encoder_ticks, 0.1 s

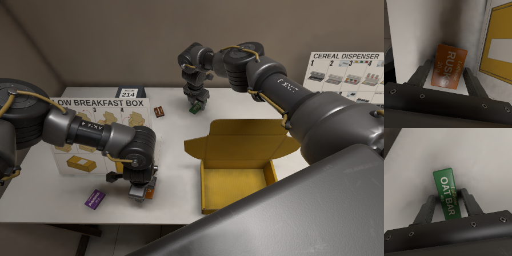R joints 77 13 -107 37 -67 -2 -3, 667 -299 16, 9 -15 -98, -86 -51 0, 54. L joints 85 -8 -126 105 -67 -16 81, 375 51 15, 9 15 -98, 85 -53 0, 67. Torso joints 773. Base. Camera 117 -29 679, 53 -23 -81, -40 -92 0
2919,2199,832,2464,1289,2021,2008,54,3010,1955,612,3245,1284,1869,2974,67,773,0,0,2048

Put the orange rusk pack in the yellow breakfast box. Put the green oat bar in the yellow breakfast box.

2919,2196,831,2460,1288,2023,2007,51,3010,1957,612,3245,1285,1869,2972,64,773,0,0,2048
